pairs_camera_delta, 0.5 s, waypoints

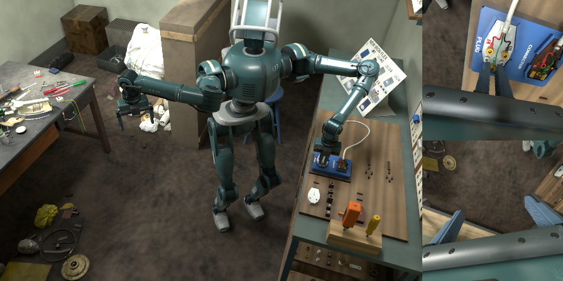R -296 -68 1387, 0 72 69, 94 -25 25, 110. L 516 98 1595, 1 73 68, 96 19 -21, 10. Base. Camera 1253, 0 -72 -69

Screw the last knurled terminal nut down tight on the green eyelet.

R: position x=+0 y=+0 z=+0 | L: position x=+0 y=+0 z=+0 grip=+15 | base forward=+0 left=+0 turn_left=+0.0
